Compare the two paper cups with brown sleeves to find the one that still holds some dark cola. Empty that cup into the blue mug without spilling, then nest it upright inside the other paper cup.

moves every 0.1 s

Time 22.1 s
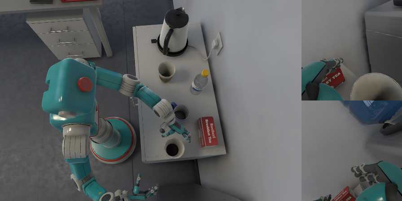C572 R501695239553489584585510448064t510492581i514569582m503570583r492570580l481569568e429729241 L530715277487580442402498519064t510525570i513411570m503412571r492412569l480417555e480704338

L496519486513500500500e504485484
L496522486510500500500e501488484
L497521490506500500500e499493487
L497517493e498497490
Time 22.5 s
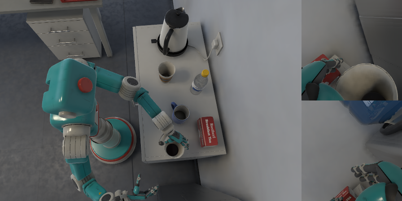C572 R501695239553489584585510448064t510492581i514569582m503570583r492570580l481569568e429729241 L529724272487588455402495519064t510525570i513411570m503412571r492412569l480417555e480699332

L497513496e498499493
L497510497e498500494
L497506499e499500496
hold
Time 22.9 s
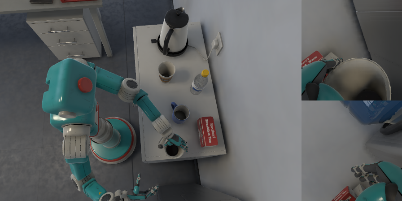C572 R501695239553489584585510448064t510492581i514569582m503570583r492570580l481569568e429729241 L529729270487588455402495519064t510525570i514411570m503412571r492412569l480417555e480699330

Li500500499
Li501500498
Lt500495505i500516511m500512509r500513509l502510510
Lt500489508i500517511
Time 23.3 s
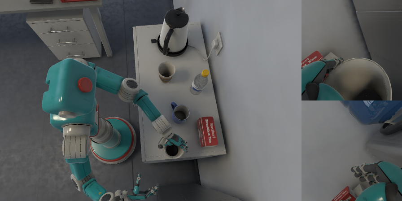C572 R501695239553489584585510448064t510492581i514569582m503570583r492570580l481569568e429729241 L529729270487588455402495519064t510524571i514413572m503414573r492413570l480419557e480699330

Lm500513508r500513508l501511509
Lt499493505i499512506m500502500r500509505l500506505
Lt498495503i498512506r500506503
L498501501
